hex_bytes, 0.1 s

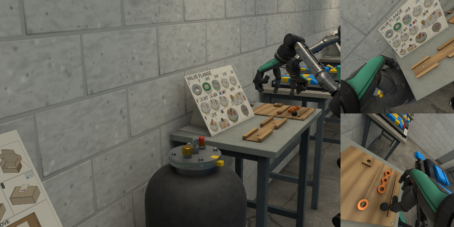R 647 472 2066, 0 100 -1, 66 0 75, 27, tips 16 18 107, 16 76 108, 6 44 74, -10 40 67, -21 39 60. L 389 335 1602, 1 100 0, 81 0 -59, 44, tips 15 -17 125, 24 -76 125, 6 -77 125, -10 -40 66, -22 -39 60. Base. Camera 567, -1 26 97, 100 3 0

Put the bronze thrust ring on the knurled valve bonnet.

888754888800800800B838008008008008008008008008008008008008008008008008008008008008008A4800800800800800800800800800800800800800800800800800800
